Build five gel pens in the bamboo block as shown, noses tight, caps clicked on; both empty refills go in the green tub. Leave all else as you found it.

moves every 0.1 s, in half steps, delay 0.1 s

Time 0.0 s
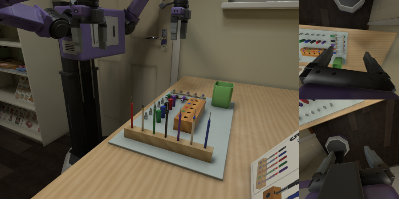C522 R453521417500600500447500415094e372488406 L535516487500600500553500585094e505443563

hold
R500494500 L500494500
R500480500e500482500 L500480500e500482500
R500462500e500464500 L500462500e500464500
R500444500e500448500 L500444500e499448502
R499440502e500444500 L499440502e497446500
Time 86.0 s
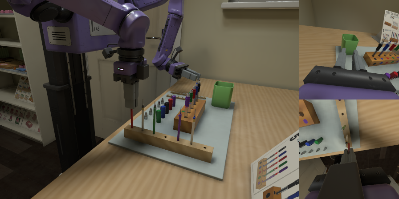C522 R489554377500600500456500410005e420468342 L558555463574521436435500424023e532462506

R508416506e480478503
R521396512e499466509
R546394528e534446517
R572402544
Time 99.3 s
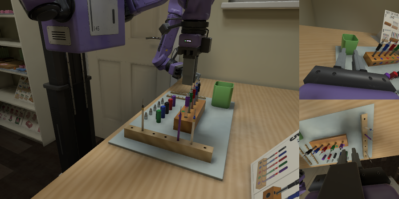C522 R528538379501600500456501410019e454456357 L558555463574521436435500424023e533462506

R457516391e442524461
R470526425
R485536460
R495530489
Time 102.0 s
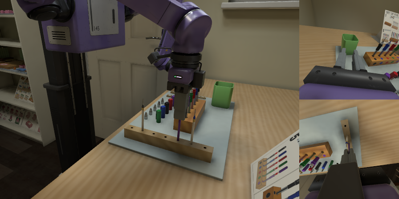C522 R522554361500600500456500410005e446465349 L558555463574521436435500424023e533462506

R506398516
R513392541e497452518
R521400567e516454526
R529408587e529454535
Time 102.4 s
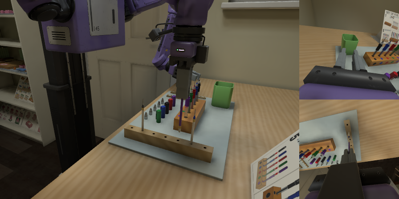C522 R523538364501600500456500410005e443458350 L557555463574521436435500424023e533462506

R533416595e536452543
R534432600e542458547
R532454599e545468547
R526484577
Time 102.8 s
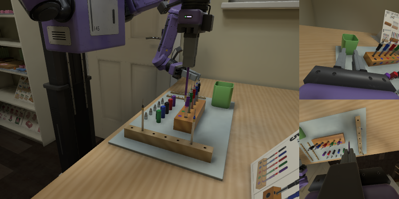C522 R528523380500600500456500410005e449450357 L558555463574521436435500424023e533462506

R518506550
R508514523
hold
hold
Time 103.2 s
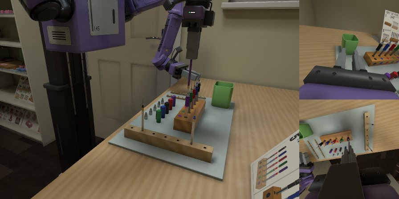C522 R532522391500600500456499410005e455448362 L558555463574521436435500424023e533462506

hold
hold
hold
R500502500
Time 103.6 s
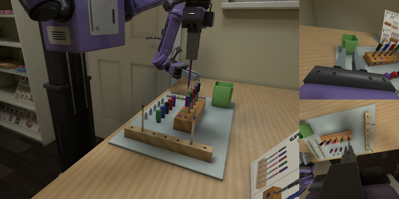C522 R532522391500600500456500410005e455448362 L558555463574521436435500424023e533462506

R502504501
R502510501
R502512501
R500514500
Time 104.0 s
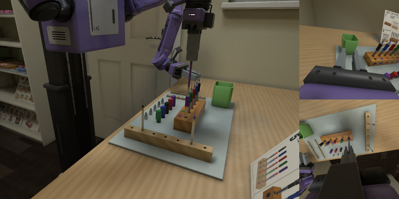C522 R532523391500600500456500410005e456448362 L558555463574521436435500424023e533462506

R498510499
R498506499
hold
hold
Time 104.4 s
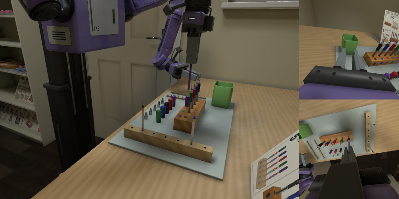C522 R532525391500600500456500410005e456449362 L558555463574521436435500424023e533462506

R500520500
R500542500
R500564500e513530492
R500572500501500498500
R500578500
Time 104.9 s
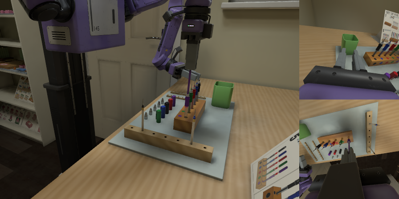C522 R532531391500600500456500410005e457451362 L558555463574521436435500424023e533462506

R500578500
R499568502
R500554500500500500511
R500532500
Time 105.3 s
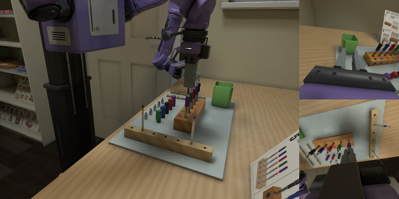C522 R532544391500600500456500410005e460457361 L558555463574521436435500424023e532462506

R500514500
Re499508494
hold
hold
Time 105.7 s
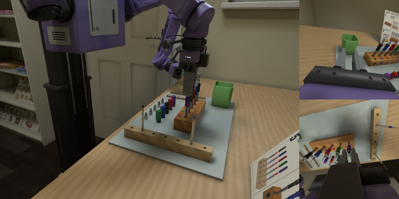C522 R532549391500600500456500410016e462459361 L558555463574521436435500424023e532462506

hold
R500484500500480500500
R499466502500458500500
R496444517498428499500
